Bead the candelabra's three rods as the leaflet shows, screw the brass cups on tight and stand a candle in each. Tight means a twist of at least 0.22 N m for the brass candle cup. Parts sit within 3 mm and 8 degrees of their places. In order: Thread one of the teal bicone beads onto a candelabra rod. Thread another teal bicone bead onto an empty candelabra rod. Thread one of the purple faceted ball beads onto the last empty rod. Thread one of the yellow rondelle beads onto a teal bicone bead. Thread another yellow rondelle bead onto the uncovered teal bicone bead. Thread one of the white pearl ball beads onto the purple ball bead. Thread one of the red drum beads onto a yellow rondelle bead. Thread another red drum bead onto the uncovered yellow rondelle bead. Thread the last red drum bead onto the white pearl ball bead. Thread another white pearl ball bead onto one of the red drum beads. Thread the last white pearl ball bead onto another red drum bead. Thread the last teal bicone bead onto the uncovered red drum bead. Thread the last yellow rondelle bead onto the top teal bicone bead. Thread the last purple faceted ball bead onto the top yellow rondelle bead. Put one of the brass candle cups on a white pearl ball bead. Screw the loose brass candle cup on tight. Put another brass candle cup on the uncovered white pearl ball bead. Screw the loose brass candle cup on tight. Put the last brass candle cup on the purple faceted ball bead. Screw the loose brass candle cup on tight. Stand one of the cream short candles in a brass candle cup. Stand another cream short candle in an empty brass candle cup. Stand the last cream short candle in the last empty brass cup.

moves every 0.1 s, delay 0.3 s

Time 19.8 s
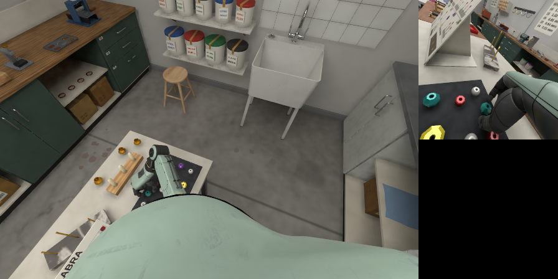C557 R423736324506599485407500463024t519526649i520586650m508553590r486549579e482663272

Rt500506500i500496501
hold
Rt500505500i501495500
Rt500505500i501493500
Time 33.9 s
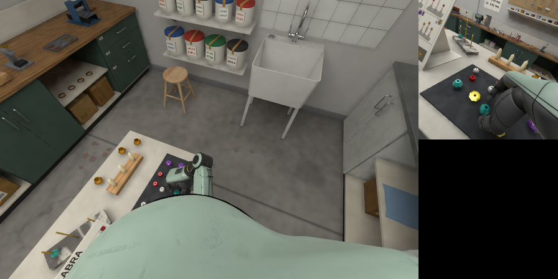C557 R459734325494596474403500522024t519526649i520586650m508552589r486549580e496669252

Rt500502500i500499500
Rt500505500i500496500
Rt500505500
Rt500504500i500495500
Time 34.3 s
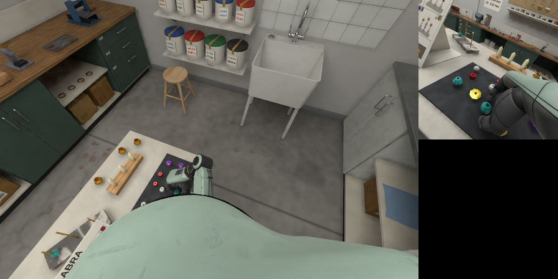C557 R459736325494597475403500523024t519526649i520586650m508552589r486549580e496669253

Rt500504500i500495500
Ri500495500
Rt500504500i501495500
Rt500501500i500498500
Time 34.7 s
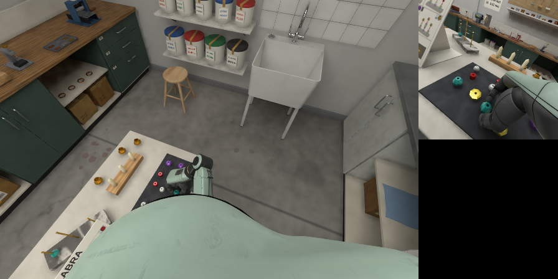C557 R459736325494597475403500523016t520532649i520581650m508552589r486549580e496669252

Rt501504499i501495499m500500498r500500498
Rm500500496r500500496
Rt501506499i501494499
Rt500506499m500500496r500500496
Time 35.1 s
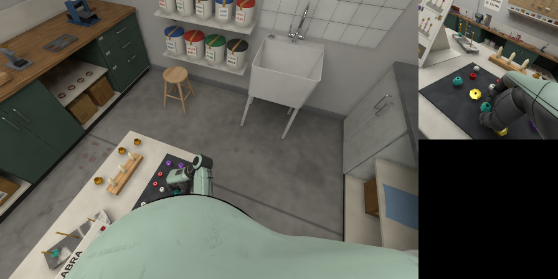C557 R459736325494597475403500523013t519533649i520579650m508552589r486549580e496669252

Rm500500496r500500497
Rm500500496r500501497
hold
hold
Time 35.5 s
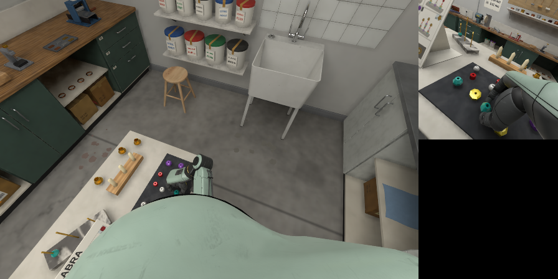C557 R459736325494597475403500523012t519534649i521578650m508553584r487549574e496669252

R500494500
R500487500
R495484498500499500500t501505499m500500499r500501499
R489484496500497500500
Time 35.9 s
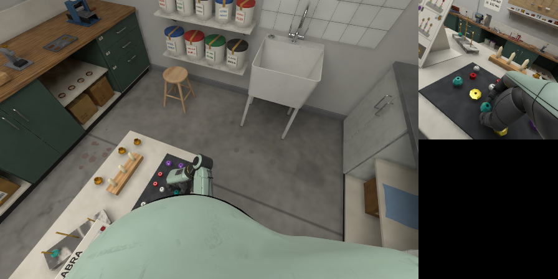C557 R459736325494597475403500523012t519534649i521578651m508553581r486550572e496669252

R479483493500494500500
R470483491499493500500
R462483489499492500500
R456483486500491500500
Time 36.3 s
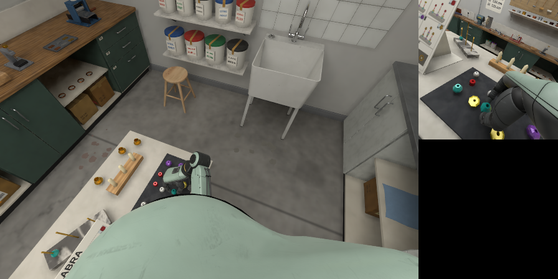C557 R454728323495597475402500518012t519534649i521578651m508553580r486551571e496669251

R453483485500491501500
R453485484499492501500
R453486484499492501500t502505499
R452486485500492501500
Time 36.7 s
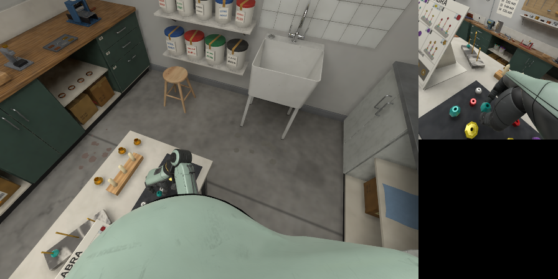C557 R438721318499597475400501506012t519534649i521578651m508553580r486551571e494669253

R452486485500492501500
R452487485500492501500
R452488484499492501500
R452488484499492501500
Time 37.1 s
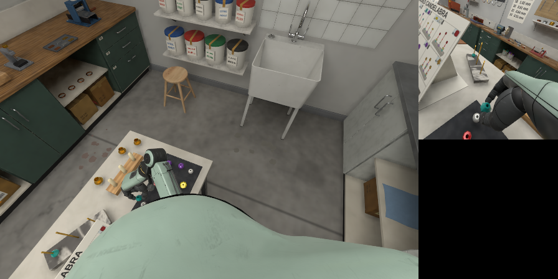C557 R417715311503597475400501493012t520534649i521578651m508553580r486551571e488668257

R452488485500492502500
R454489486500492502500
R458490487500492501500
R463491489500492501500
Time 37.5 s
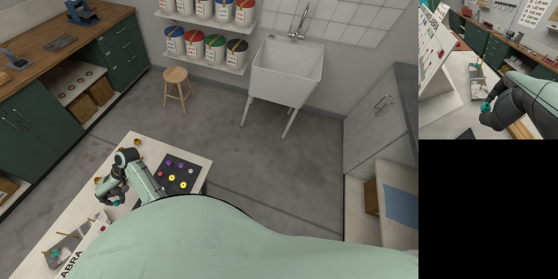C557 R393709303506597475402501479012t520534649i521578651m508553580r486551571e475664265

R471493491500493501500
R478495493500495501500
R485496495500497501500
R491497497500498500500
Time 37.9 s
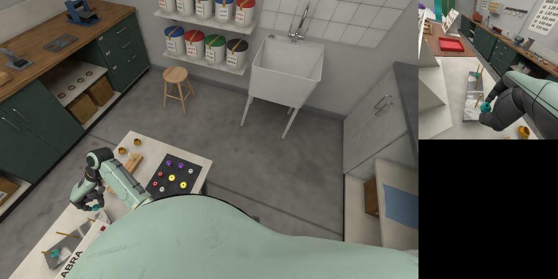C557 R378705298509597476405500468012t520534649i521578651m508553580r486551571e466660269

R496499499500499500500
hold
hold
hold
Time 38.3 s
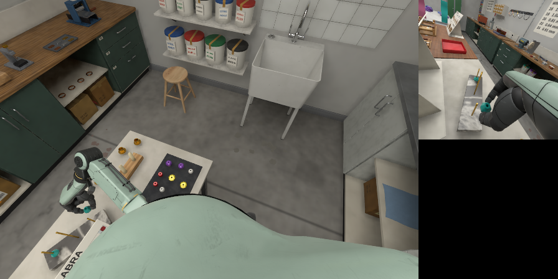C557 R372704296510597476407501463012t520534649i521578651m508553580r486551571e459657271

hold
R499500493
R498501486
R497504484
R498507485
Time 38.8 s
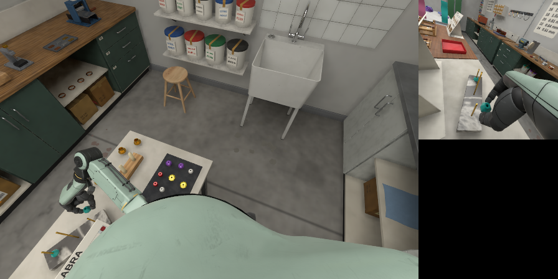C557 R372704295510597476407500463012t520534649i521578651m508553580r486551571e460657270

R499509491
R500509497
R500507500
R500506500
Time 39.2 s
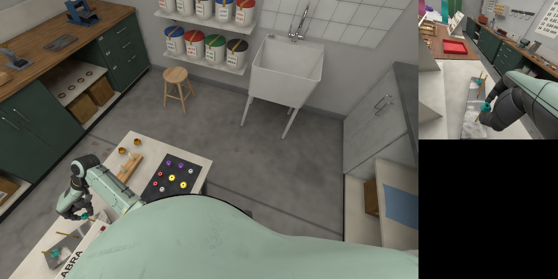C557 R371707289510597476407501463012t520534649i521578651m508553580r486551571e461659268

R500507500
R500509500
R500514500
R500521500
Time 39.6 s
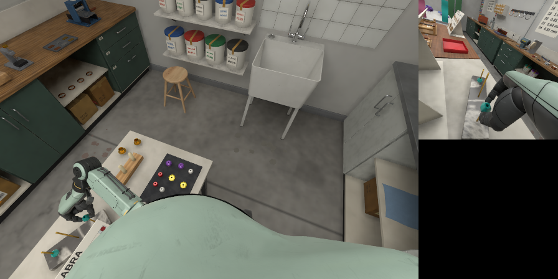C557 R371710289510597476407500463012t520534649i521578651m508553580r486551571e461659267

R500527500
R500530500
R501527500
R501522500
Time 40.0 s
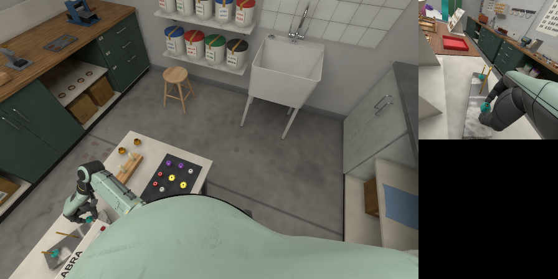C557 R371718289510597476407500463012t520534649i521578651m508553580r486551571e461659267

R500515500
R500509500t501504499i500496499
R500504500t500501500i500499500
Rt500499500i500501500
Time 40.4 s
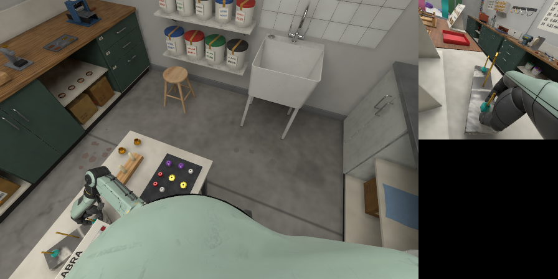C557 R371729289510597476407500463012t520534649i521578651m508553580r486551571e460658268

R501500500
Rt500499500i500501500
Rt500499500i500501500
R500500500t500497500i500503500
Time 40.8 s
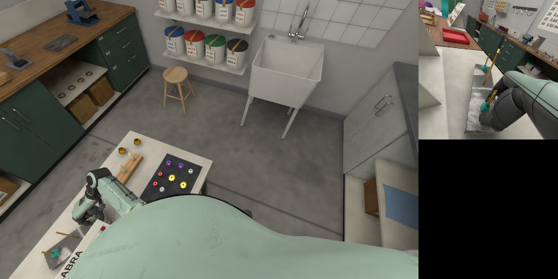C557 R371731289510597476407500463014t520533649i521579651m508553580r486551571e459658268

Rt500496500i499504500
Rt500497500m500500503r500499502
Rm500500506r500498505
Ri500500499m500500506r500499506
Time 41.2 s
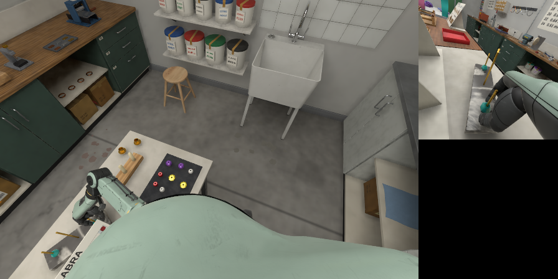C557 R371731289510597476407500463017t520531649i521582651m508553580r486551571e460658268

Ri500499499m500500505r500499505
Rr500500503
Rm499500503
Rr500500501
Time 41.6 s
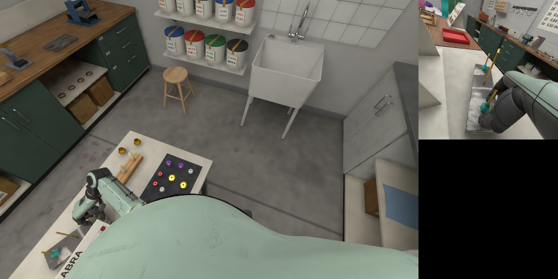C557 R371731289510597476407500463020t520529649i520584650m508552586r486549577e459658268

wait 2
R500492500
R500483500
R500473500
R500466500t499498500i499502500
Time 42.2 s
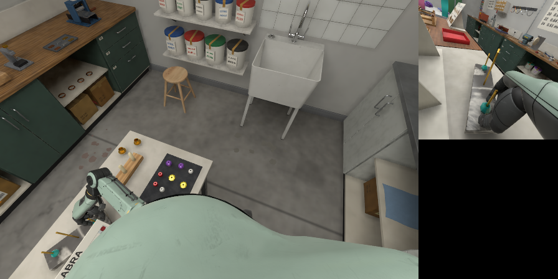C557 R371730289510597476407500463020t520529649i520584650m508552589r487549579e460658268

R500461500t499495500i499504500
R501460501
R504465504499500500500t500497500
R509472508499501500500i500501500
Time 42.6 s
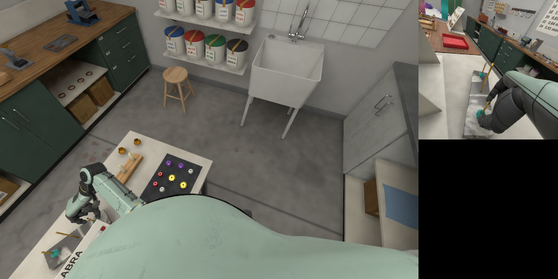C557 R371717289509597477407500463021t520528649i520585650m508552590r487549579e461659267

R518479516499503500500
R527484524499505500500
R535490530499506500500
R540496533499506500500
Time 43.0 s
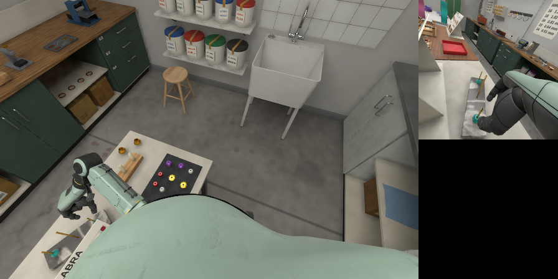C557 R374703292508597476406499465027t519524649i520588650m508552590r487549579e463660267

R542502534499505499500
R542505535500505499500
R541506535500505499500
R541508534500505499500
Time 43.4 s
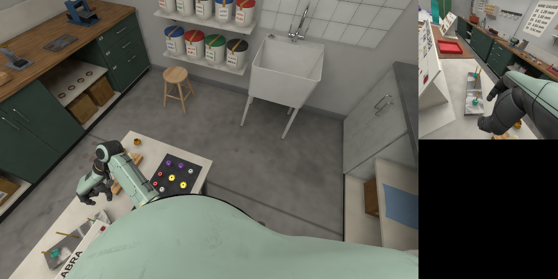C557 R390699305505597474404498474027t519524649i520588650m508552590r487549579e470662269

R542510534500504499500
R542511534500504500500
R541512534501505500500
R541513534501505499500
